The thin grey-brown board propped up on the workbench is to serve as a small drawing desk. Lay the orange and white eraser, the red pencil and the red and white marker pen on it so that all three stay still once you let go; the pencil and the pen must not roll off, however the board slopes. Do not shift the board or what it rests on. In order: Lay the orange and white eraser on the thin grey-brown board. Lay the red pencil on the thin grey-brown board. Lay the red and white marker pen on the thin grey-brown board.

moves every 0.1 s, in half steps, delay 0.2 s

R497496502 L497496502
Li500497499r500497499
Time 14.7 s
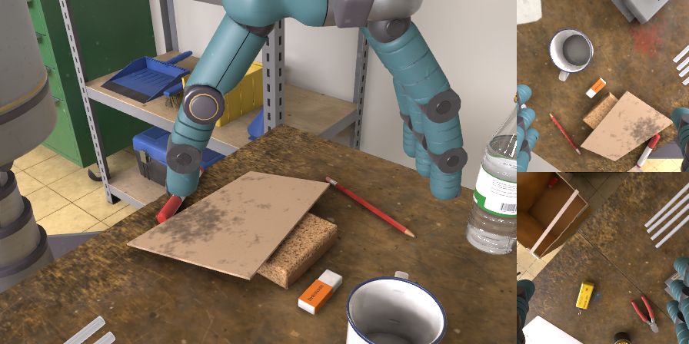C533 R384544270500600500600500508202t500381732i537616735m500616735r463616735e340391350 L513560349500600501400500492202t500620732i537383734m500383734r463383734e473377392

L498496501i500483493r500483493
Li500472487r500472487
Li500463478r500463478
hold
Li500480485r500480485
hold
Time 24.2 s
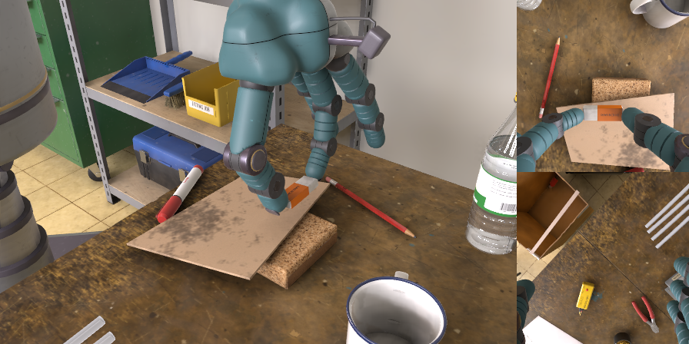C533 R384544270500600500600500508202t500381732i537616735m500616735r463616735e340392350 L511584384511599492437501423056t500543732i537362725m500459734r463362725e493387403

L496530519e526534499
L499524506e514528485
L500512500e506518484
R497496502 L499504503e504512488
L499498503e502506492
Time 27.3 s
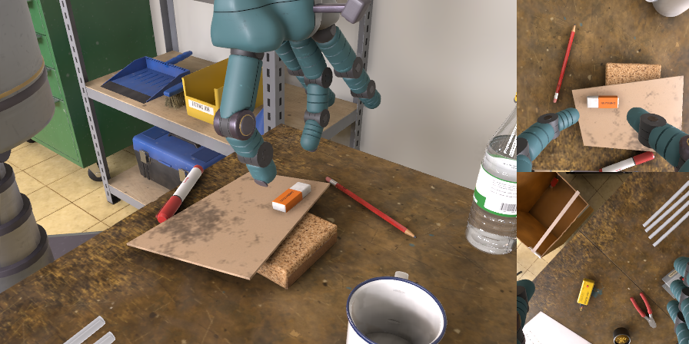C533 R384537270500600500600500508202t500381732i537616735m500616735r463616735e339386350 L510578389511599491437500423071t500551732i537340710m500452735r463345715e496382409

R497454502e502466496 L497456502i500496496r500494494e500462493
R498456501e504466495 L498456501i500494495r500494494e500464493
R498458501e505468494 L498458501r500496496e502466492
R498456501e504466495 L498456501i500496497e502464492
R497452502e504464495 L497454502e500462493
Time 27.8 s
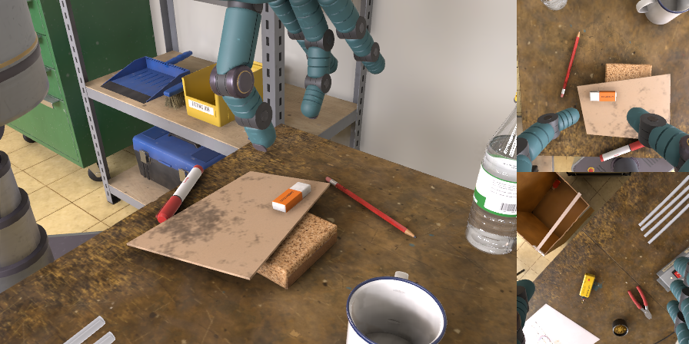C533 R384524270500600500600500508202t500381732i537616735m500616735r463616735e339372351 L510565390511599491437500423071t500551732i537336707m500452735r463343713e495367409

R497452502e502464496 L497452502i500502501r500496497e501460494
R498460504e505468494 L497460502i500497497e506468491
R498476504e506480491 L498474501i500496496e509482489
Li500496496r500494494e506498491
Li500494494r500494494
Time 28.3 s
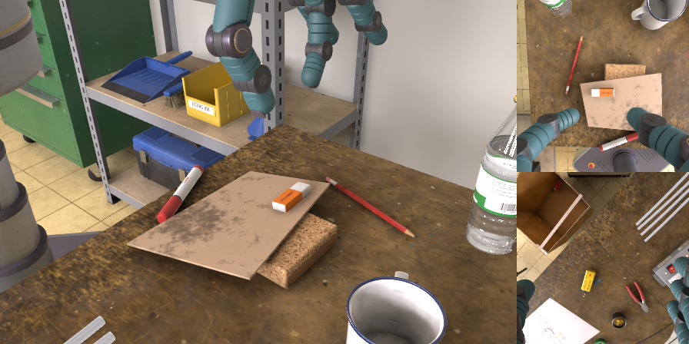C533 R384514270500600500600500508202t500381732i537616735m500616735r463616735e340362350 L510555390511599491437500423071t500551732i537340711m500452735r463342713e496358408

Li500494494r500494494
R497492502 Li500494494r500496496
L498494504i500494494
Lt500502501m500498500r500496496
Lt500516504i500494494m500484503r500496497
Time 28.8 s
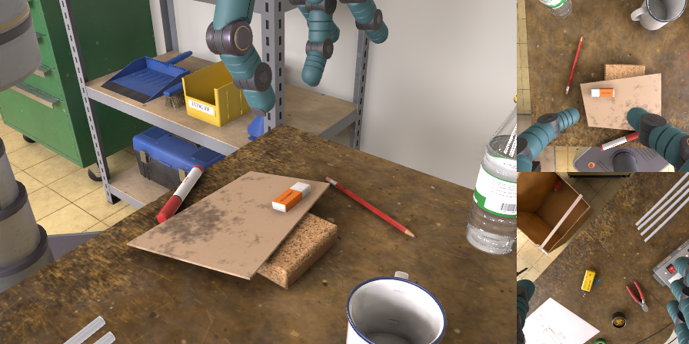C533 R384514270500600500600500508202t500381732i537616735m500616735r463616735e339362350 L510555390511599491437500423071t500551732i537342712m500452735r463345714e496358409

Lt500540506m500461505r500492493
Lt500556502m500450502r500491492
Lt500552496i500493494m500455497r500494494
Li500493494m500467494r500494494
Lt500517495r500494494
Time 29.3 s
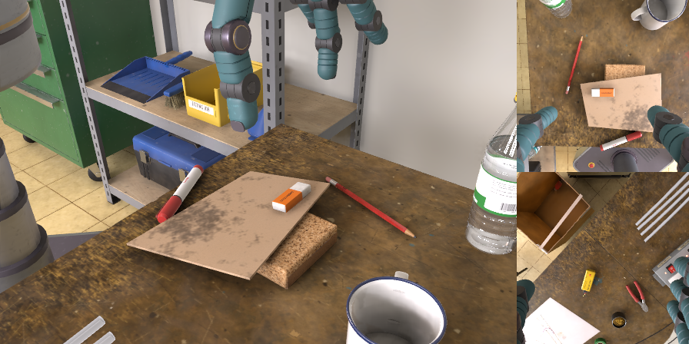C533 R384514270500600500600500508202t500381732i537616735m500616735r463616735e339362350 L510555390511599491437500423172t500602737i537342712m500402739r463342712e496358409

Lt500506498m500491498r500496497
Lt500504499
Lt500503499r500494494
Lt500488499m500507500
L501498502t500488500m500512500
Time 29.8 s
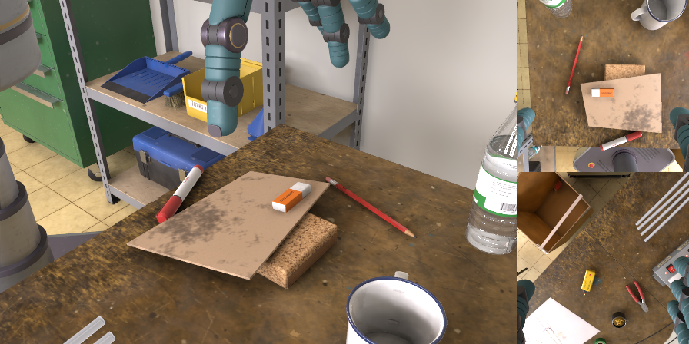C533 R384514270500600500600500508202t500381732i537616735m500616735r463616735e339362350 L510555390511599491437500423202t500618732i537336707m500383734r463339710e496358409

L506504501502502499500t500489500m500512500r500498498
L511508502503504501500t500493500m500511500
L514512503503504501500t500494500m500512500
L517514503503504501500t500494500m500511500
L517516503503506501500t500494499m500511500
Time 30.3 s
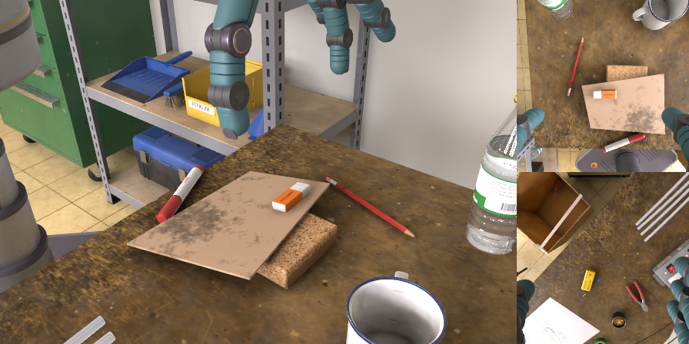C533 R384514270500600500600500508202t500381732i537616735m500616735r463616735e339362350 L513557390510599492435501424173t500603733i537336707m500401735r463336707e497360407

L518516502503506501500t500493499m500512500
L517516503503504501500t500493499m500512500
L517516503502504499500t500492500m500512500
L518518502502504499500t500492500m500512500
L516518502503504501500t500491500m500512500
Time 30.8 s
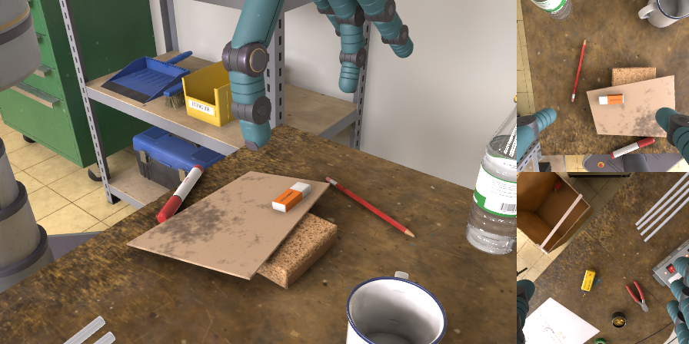C533 R384514270500600500600500508202t500381732i537616735m500616735r463616735e339362350 L518563390509599494432502427145t500593732i537336707m500419735r463336707e500365405

L516518502503504501500t500491500m500512500
L517518503502506499500t500490500m500512500
L515520504502506499500t500490500m500512500
L515518504502504499500t500490500m500512500
L516516502502504499500t500490500m500512500
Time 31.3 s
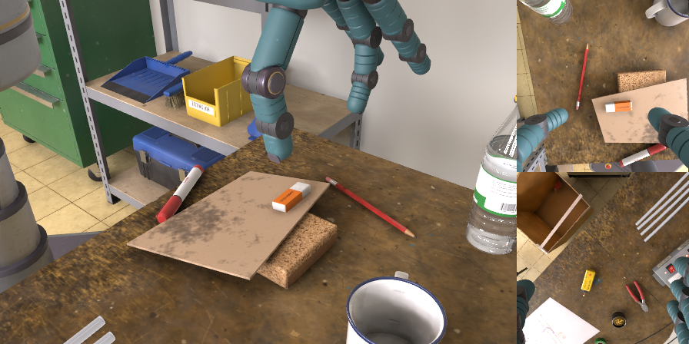C533 R384514270500600500600500508202t500381732i537616735m500616735r463616735e339362350 L522569390508600496428503431115t500581732i537336707m500438735r463336707e503371402

L516518502503504501500t500490500m500512496
L516518502503504501500t500490500m500512489
L518518502502504499500t500488500m500511483
L517518503502506499500t500488500m500512481
L516518502502506499500t500488500m500511487
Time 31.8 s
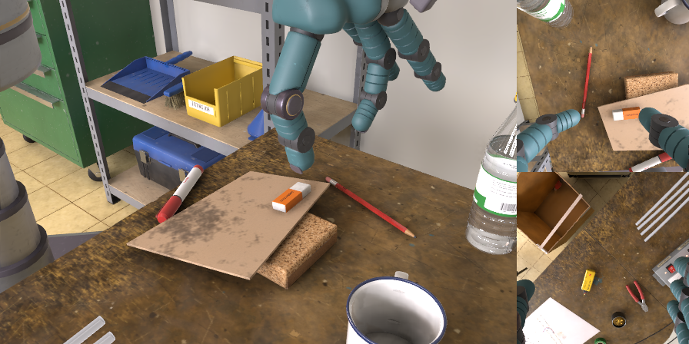C533 R384514270500600500600500508202t500381732i537616735m500616735r463616735e339362350 L527575391507600498425504434080t500566732i537336707m500458724r463336707e505377400

L516518502502504499500t500488498m500510493
L516518502503504501500t500488491m500509498
L517518503503504501500t500488485
L516520502502504499500t500489481m500505500
L516520502502504499500t500489483m500505500
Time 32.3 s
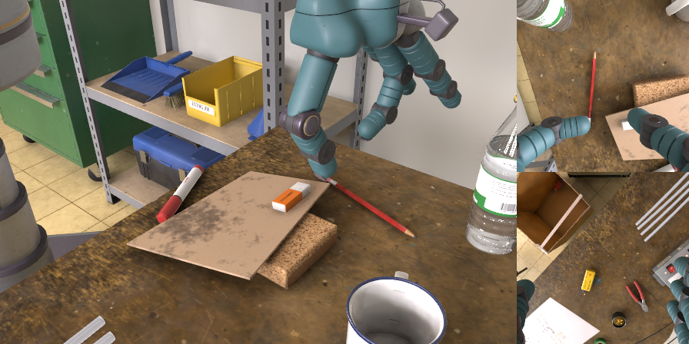C533 R384514270500600500600500508202t500381732i537616735m500616735r463616735e339362350 L532581391506600500422505437046t500547725i537336707m500473711r463336707e507384398

L514518503502504499500t500491490m500505500
L514518503502504499500t500493496
L514520503502504499500t500495500
L514520500502504499500t500495501
L513520501503504501500t500496501
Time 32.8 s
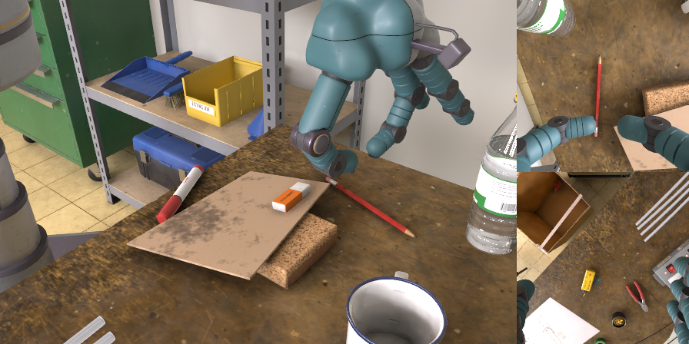C533 R384514270500600500600500508202t500381732i537616735m500616735r463616735e339362350 L537587391506600502420506440026t500533707i537336707m500479711r463336707e509391396

L513518501502504499500t500493500
L511516502502504499500
L509510503t500499500
L505506504500502500500t500499499i500502501m500503498r500503503
L501502502t500499500i500500499m500499500r500499500
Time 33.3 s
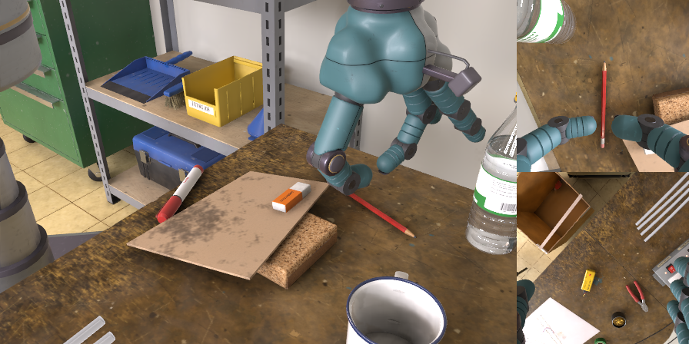C533 R384514270500600500600500508202t500381732i537616735m500616735r463616735e339362350 L540593391505600504418506443019t500526708i537336707m500479711r463336707e510396395

Lt500499499i500500499m500502499r500500501
Lt500497499i500505504m500503499r500506505
Lt500498500i500499499m500499501r500501500
Li500498499r500496496
L498500504r500492492
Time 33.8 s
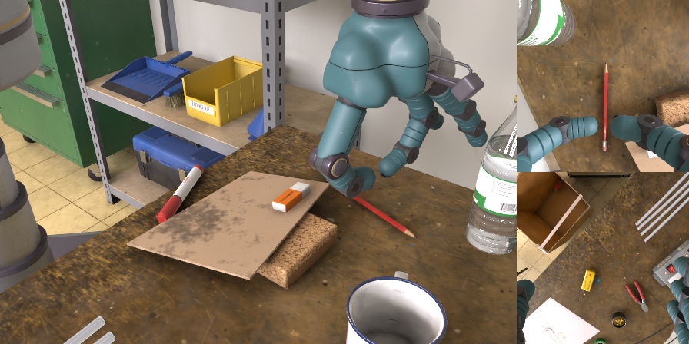C533 R384514270500600500600500508202t500381732i537616735m500616735r463616735e339362350 L541594391505600504418506444015t500524707i537340709m500481709r463344714e511398395

L498504504
L498514501r500496496
L500526500r500496497
L498536501r500496497
L498540501
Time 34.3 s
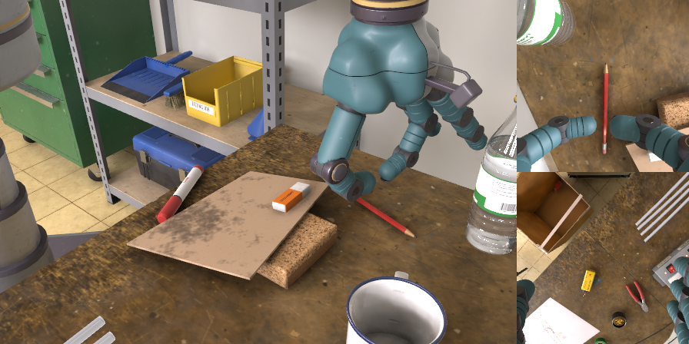C533 R384514270500600500600500508202t500381732i537616735m500616735r463616735e339362350 L541597391505600504418506444017t500524708i537336706m500479711r463343713e512401394

L498534501r500494495
L498526501
L497514502
L497506502r500498498
L499500503
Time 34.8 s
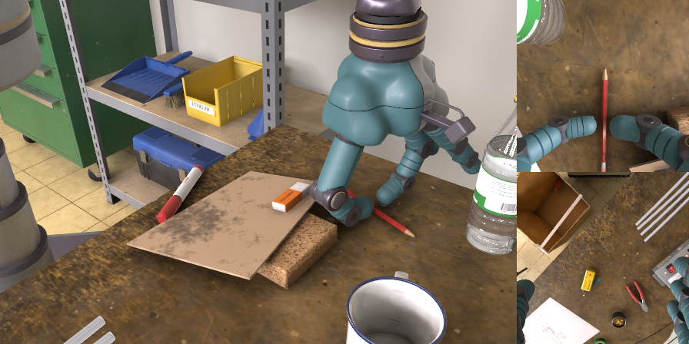C533 R384514270500600500600500508202t500381732i537616735m500616735r463616735e339362350 L541607391504600504418506444017t500524708i537336706m500479711r463338709e513410394

hold
Lr500497497
Lt500501502
hold
Lt500496501m500505500r500497497
L501498502
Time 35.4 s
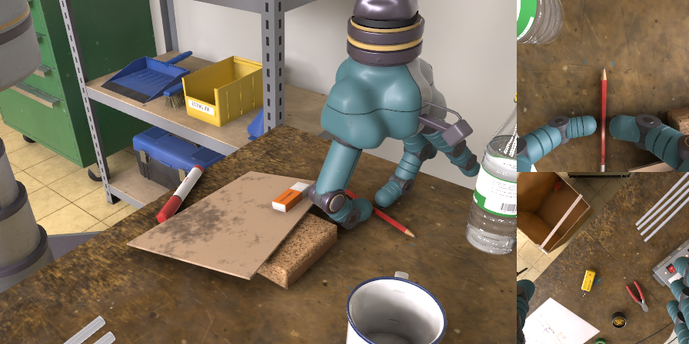C533 R384514270500600500600500508202t500381732i537616735m500616735r463616735e339362350 L540607391505600503418506444016t500524707i537336706m500479711r463339709e514410394

Lm500505500
Lt500497501m500505500
L501496504t500497501m500505500
Lt500497501m500505500
Lt500496500m500505500
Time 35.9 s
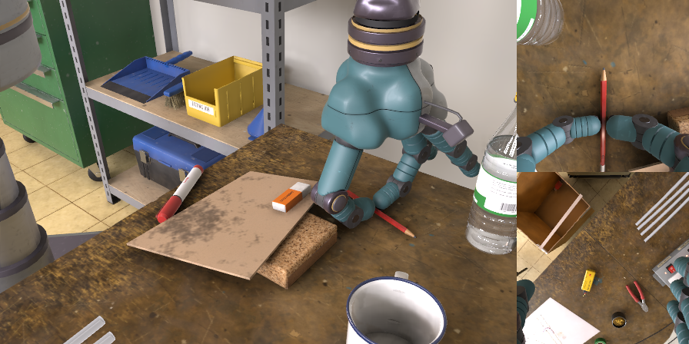C533 R384514270500600500600500508202t500381732i537616735m500616735r463616735e339362350 L541607391505600503418506444004t500519708i537336706m500486711r463340710e514410394

Lt500496500
Lt500496500
Lt500500499i500501501m500502498r500497497
L499496503t500500499i500506505m500504497r500501500
L499494503i500509508r500504503
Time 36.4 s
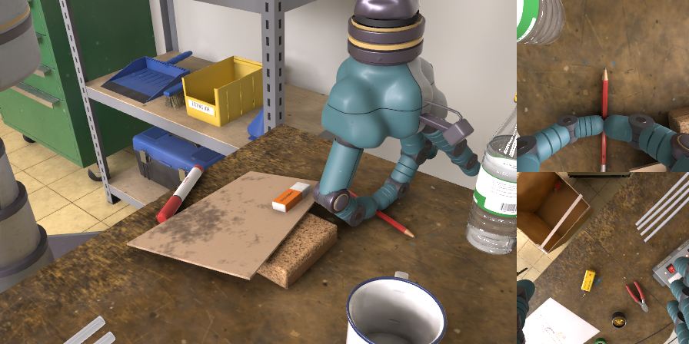C533 R384514270500600500600500508202t500381732i537616735m500616735r463616735e339362350 L541607391505600503418506444000t500515708i537336707m500489711r463340711e514410394

L498484501t500498499i500510508r500504503
L498472501i500509507m500504499r500501500
L498460501
L495454503i500507505r500497497
L498456501
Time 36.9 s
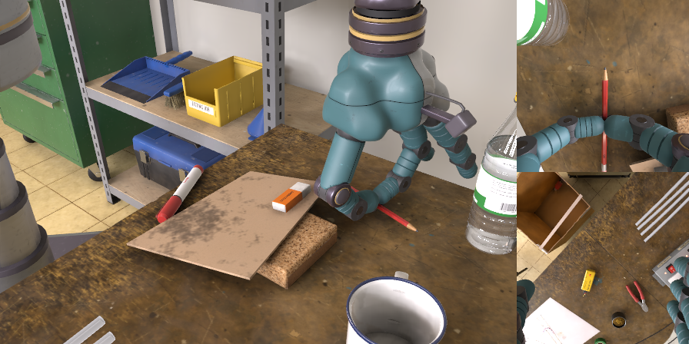C533 R384514270499600500600501508202t500381732i537616735m500616735r463616735e339362350 L541602391505600503418506444000t500516708i537348717m500491711r463353721e513406394

L498468501i500506504r500494495
L498480501
Li500503502r500493495
Li500503502
hold
